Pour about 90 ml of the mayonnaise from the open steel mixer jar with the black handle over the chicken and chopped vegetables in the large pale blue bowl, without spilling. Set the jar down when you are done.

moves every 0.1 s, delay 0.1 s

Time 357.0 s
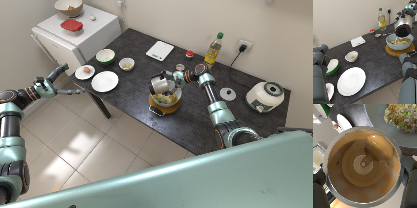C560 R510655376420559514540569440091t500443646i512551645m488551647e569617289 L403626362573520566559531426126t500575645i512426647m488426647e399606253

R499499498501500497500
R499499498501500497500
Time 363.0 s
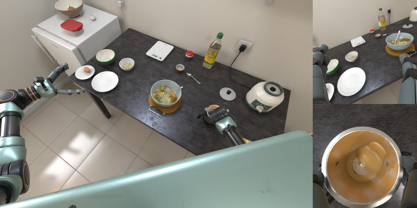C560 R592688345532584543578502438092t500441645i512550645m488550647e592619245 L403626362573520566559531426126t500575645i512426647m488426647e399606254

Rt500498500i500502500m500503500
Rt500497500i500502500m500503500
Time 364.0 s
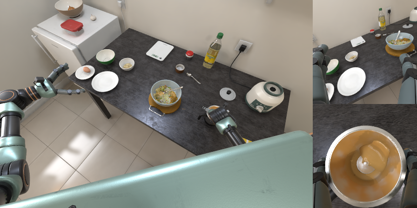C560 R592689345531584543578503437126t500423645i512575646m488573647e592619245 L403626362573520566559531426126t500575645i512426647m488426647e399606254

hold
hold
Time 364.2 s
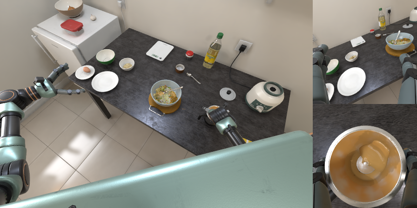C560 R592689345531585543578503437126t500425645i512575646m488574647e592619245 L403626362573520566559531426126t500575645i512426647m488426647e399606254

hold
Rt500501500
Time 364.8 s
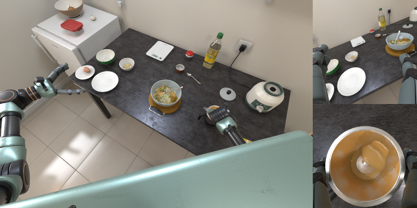C560 R591688345532585543578503437126t500426645i512574646m488574646e592619245 L403626362573520566559531426126t500575645i512426647m488426647e399606254

R494467491501500497500t500499500
R494466491501500497500
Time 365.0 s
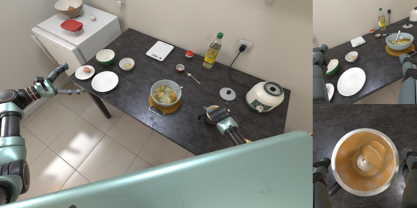C560 R590683344532584544578503437126t500426646i512574646m488574646e594618243 L403626362573520566559531426126t500575645i512426647m488426647e399606254

R494469492
R496475494500500498500
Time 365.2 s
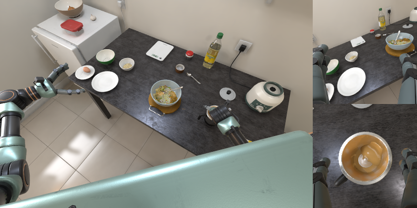C560 R589675342534583544578501437126t500425645i512574646m488574646e595617241 L403626362573520566559531426126t500575645i512426647m488426647e399606254

R497482495
R498489497
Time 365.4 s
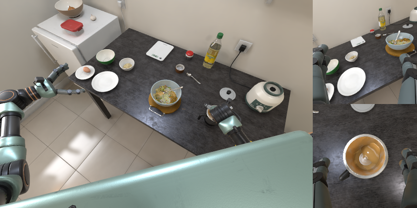C560 R588670341535582545578501437126t500425645i512574646m488574646e596616240 L403626362572520566559531426126t500575645i512426647m488426647e399606254

hold
hold
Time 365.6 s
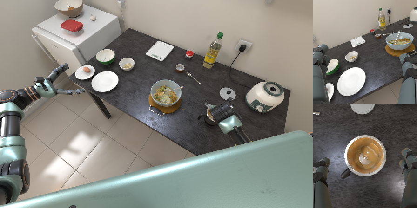C560 R587667340536582544578500437126t500425645i512574646m488574646e596616240 L403626362573520566559531426126t500575645i512426647m488426647e399606254

hold
hold
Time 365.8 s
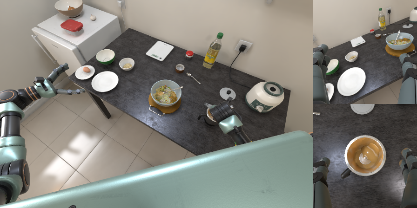C560 R587667340536582544578500437126t500425645i512574646m488574646e596616240 L403626362573520566559531426126t500575645i512426647m488426647e399606254

hold
R501500500
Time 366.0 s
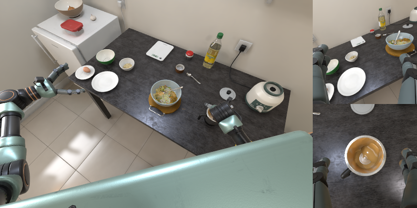C560 R587667340536582544578500437126t500425645i512574646m488574646e596616240 L403626362572520566559531426126t500575645i512426647m488426647e399606254

hold
hold
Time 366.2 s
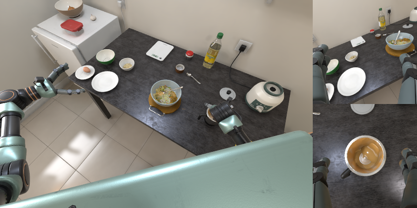C560 R587667340536582544578500437126t500425645i512574646m488574646e596616240 L403626362573520566559531426126t500575645i512426647m488426647e399606254

hold
hold
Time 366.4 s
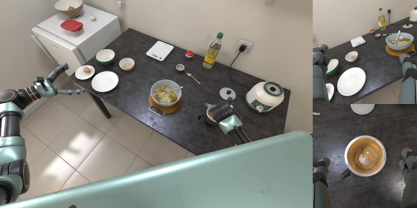C560 R587667340536582544578500437126t500425645i512574646m488574646e596616240 L403626362573520566559531426126t500575645i512426647m488426647e399606254

hold
hold
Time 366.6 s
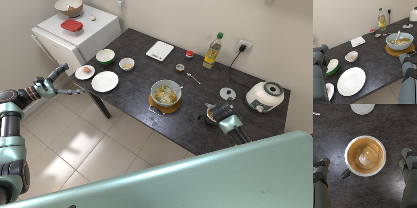C560 R587667340536582544578500437126t500425645i512574646m488574646e596616240 L403626362573520566559531426126t500575645i512426647m488426647e399606254

hold
hold
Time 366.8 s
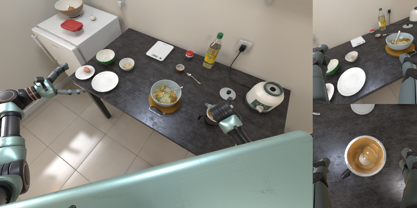C560 R587667340536582544578500437126t500425645i512574646m488574646e596616240 L403626362573520566559531426126t500575645i512426647m488426647e399606254

hold
hold
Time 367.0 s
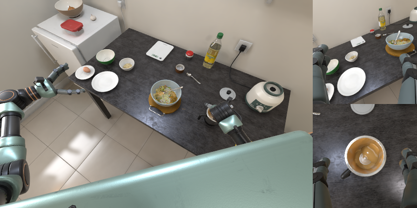C560 R587667340536582544578500437126t500425645i512574646m488574646e596616240 L403626362573520566559531426126t500575645i512426647m488426647e399606254

hold
hold
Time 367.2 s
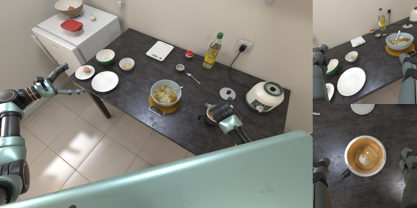C560 R587667340536582544578500437126t500425645i512574646m488574646e596616240 L403626362572520566559531426126t500575645i512426647m488426647e399606254

hold
hold
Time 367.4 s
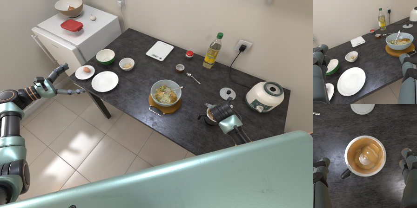C560 R587667340536582544578500437126t500425645i512574646m488574646e596616240 L403626362572520566559531426126t500575645i512426647m488426647e399606254

hold
hold
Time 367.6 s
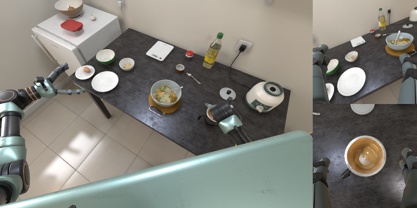C560 R587667340536582544578500437126t500425645i512574646m488574646e596616240 L403626362572520566559531426126t500575645i512426647m488426647e399606254

hold
hold
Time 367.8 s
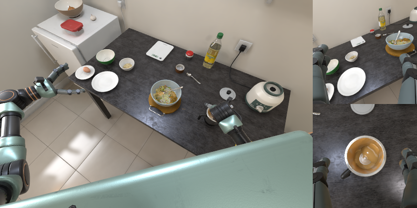C560 R587667340536582544578500437126t500425645i512574646m488574646e596616240 L403626362572520566559531426126t500575645i512426647m488426647e399606254

hold
hold
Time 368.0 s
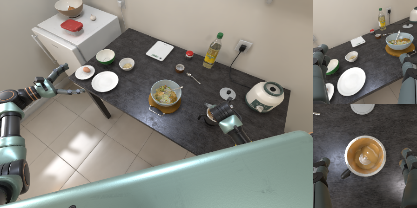C560 R587667340536582544578500437126t500425645i512574646m488574646e596616240 L403626362572520566559531426126t500575645i512426647m488426647e399606254

hold
hold
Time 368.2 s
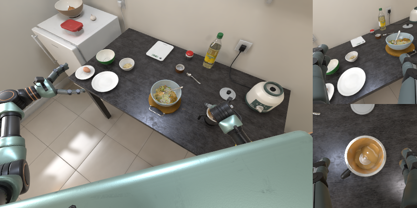C560 R587667340536582544578500437126t500425645i512574646m488574646e596616240 L403626362572520566559531426126t500575645i512426647m488426647e399606254

hold
hold
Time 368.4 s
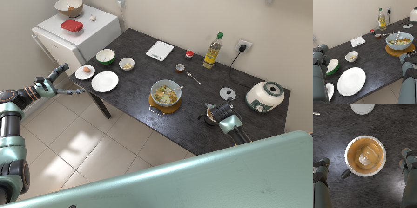C560 R587667340536582544578500437126t500425645i512574646m488574646e596616240 L403626362572520566559531426126t500575645i512426647m488426647e399606254

hold
hold
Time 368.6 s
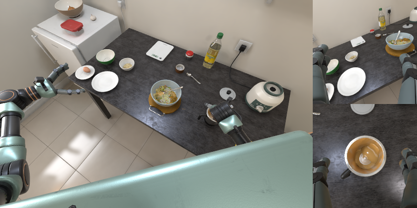C560 R587667340536582544578500437126t500425645i512574646m488574646e596616240 L403626362572520566559531426126t500575645i512426647m488426647e399606254

hold
hold
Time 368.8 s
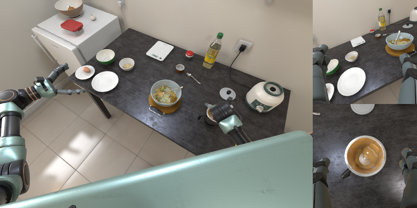C560 R587667340536582544578500437126t500425645i512574646m488574646e596616240 L403626362572520566559531426126t500575645i512426647m488426647e399606254

hold
hold
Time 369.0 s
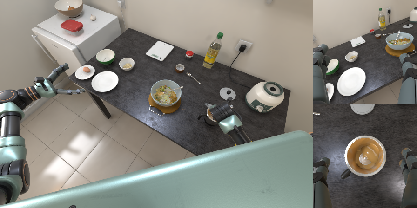C560 R587667340536582544578500437126t500425645i512574646m488574646e596616240 L403626362572520566559531426126t500575645i512426647m488426647e399606254

hold
hold
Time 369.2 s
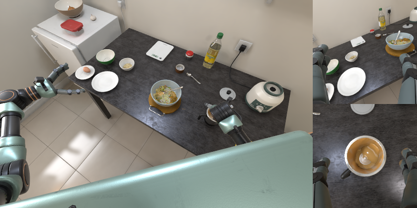C560 R587667340536582544578500437126t500425645i512574646m488574646e596616240 L403626362572520566559531426126t500575645i512426647m488426647e399606254

hold
hold
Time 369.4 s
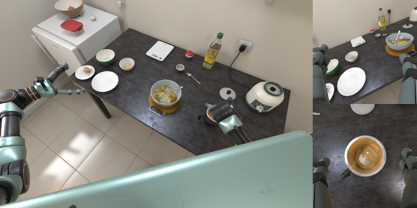C560 R587667340536582544578500437126t500425645i512574646m488574646e596616240 L403626362572520566559531426126t500575645i512426647m488426647e399606254

hold
hold
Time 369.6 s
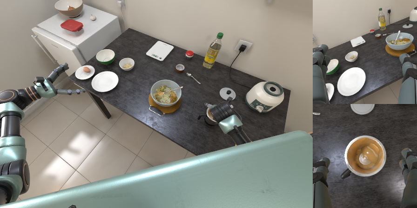C560 R587667340536582544578500437126t500425645i512574646m488574646e596616240 L403626362572520566559531426126t500575645i512426647m488426647e399606254

hold
hold
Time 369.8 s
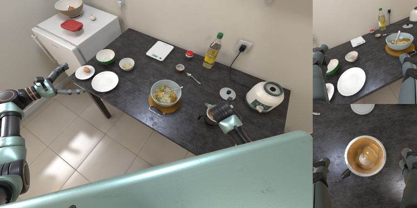C560 R587667340536582544578500437126t500425645i512574646m488574646e596616240 L403626362572520566559531426126t500575645i512426647m488426647e399606254

hold
hold
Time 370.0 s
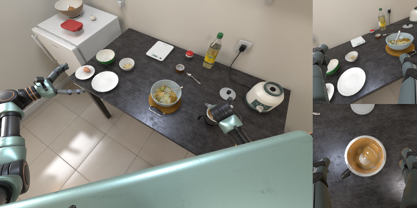C560 R587667340536582544578500437126t500425645i512574646m488574646e596616240 L403626362572520566559531426126t500575645i512426647m488426647e399606254

hold
hold
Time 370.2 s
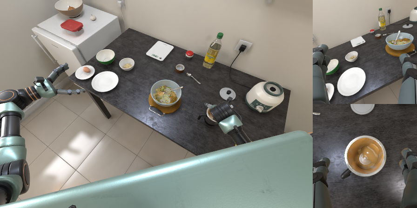C560 R587667340536582544578500437126t500425645i512574646m488574646e596616240 L403626362572520566559531426126t500575645i512426647m488426647e399606254

hold
hold
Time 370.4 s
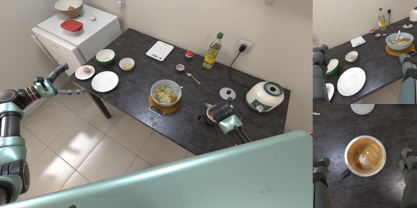C560 R587667340536582544578500437126t500425645i512574646m488574646e596616240 L403626362572520566559531426126t500575645i512426647m488426647e399606254

hold
hold
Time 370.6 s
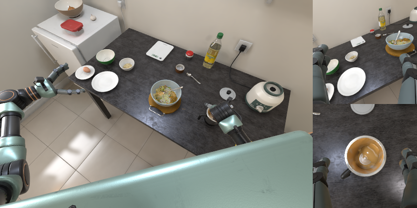C560 R587667340536582544578500437126t500425645i512574646m488574646e596616240 L403626362572520566559531426126t500575645i512426647m488426647e399606254

hold
hold
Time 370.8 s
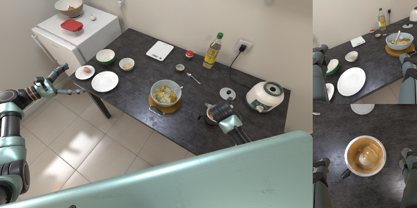C560 R587667340536582544578500437126t500425645i512574646m488574646e596616240 L403626362572520566559531426126t500575645i512426647m488426647e399606254

hold
hold
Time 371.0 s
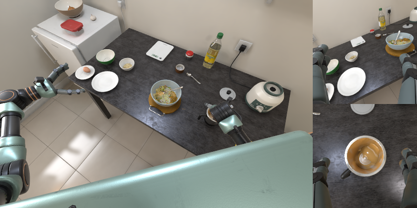C560 R587667340536582544578500437126t500425645i512574646m488574646e596616240 L403626362572520566559531426126t500575645i512426647m488426647e399606254

hold
hold
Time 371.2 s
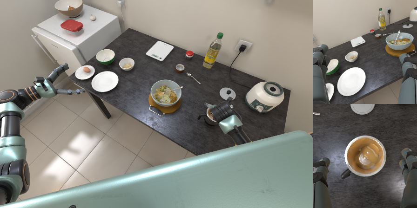C560 R587667340536582544578500437126t500425645i512574646m488574646e596616240 L403626362572520566559531426126t500575645i512426647m488426647e399606254

hold
hold
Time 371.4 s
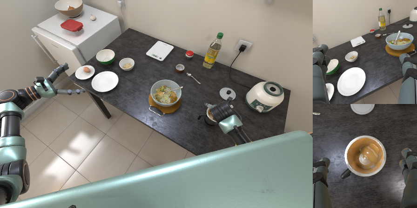C560 R587667340536582544578500437126t500425645i512574646m488574646e596616240 L403626362572520566559531426126t500575645i512426647m488426647e399606254

done
